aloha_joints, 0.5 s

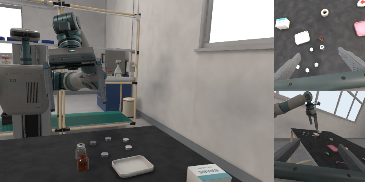R joints 53 43 -21 110 -86 51 -21, 682 -160 1010, 51 86 -7, 86 -50 11, 128. L joints 96 19 -51 54 -132 102 22, 866 275 992, 48 12 -87, 4 -99 -12, 128. Torso joints 452. Camera 1439 251 1114, -94 32 -15, 31 95 5
[1.682, 0.334, -0.897, 0.937, -2.312, 1.788, 0.378, 1.00, 0.929, 0.751, -0.370, 1.913, -1.507, 0.897, -0.367, 1.00, 0.452]

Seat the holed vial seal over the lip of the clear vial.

done
